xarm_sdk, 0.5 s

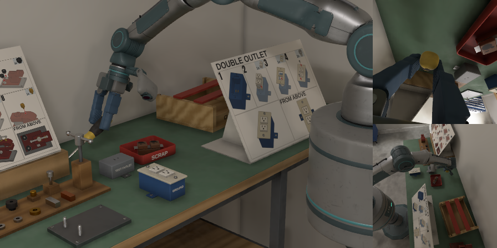R 694 345 944, -4 43 -90, -99 -11 0, 31. Base. Camera -756 1248 1555, 72 -60 -34, -65 -76 -1
arm.set_servo_cartesian([694.3, 344.9, 944.1, -179.8, 25.4, -83.7])
arm.set_gripper_position(292)
base.move(0.0, 0.0, 0.0)

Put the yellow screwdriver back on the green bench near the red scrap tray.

arm.set_servo_cartesian([695.3, 323.2, 880.2, -179.9, 25.0, -83.5])
arm.set_gripper_position(470)
base.move(0.1, -0.2, 0.0)
